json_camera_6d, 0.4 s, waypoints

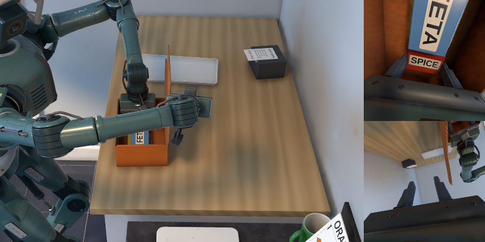R 31 -56 1473, 13 -18 98, -99 -11 11, 44. L -143 16 1815, -2 77 64, -100 2 -5, 74. Base. Camera 1187, 3 -77 -64
{"right": {"position": [0.031, -0.056, 1.473], "rotation": [-0.089, 0.978, 0.191, -0.988, -0.112, 0.111], "gripper": 0.044}, "left": {"position": [-0.143, 0.016, 1.815], "rotation": [0.050, 0.637, -0.769, -0.999, 0.015, -0.053], "gripper": 0.074}, "base": [0.000, 0.000, 0.000]}

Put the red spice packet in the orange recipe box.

{"right": {"position": [0.032, -0.055, 1.473], "rotation": [-0.090, 0.977, 0.191, -0.988, -0.112, 0.110], "gripper": 0.044}, "left": {"position": [-0.143, 0.017, 1.815], "rotation": [0.059, 0.635, -0.770, -0.998, 0.027, -0.054], "gripper": 0.086}, "base": [0.000, 0.000, 0.000]}
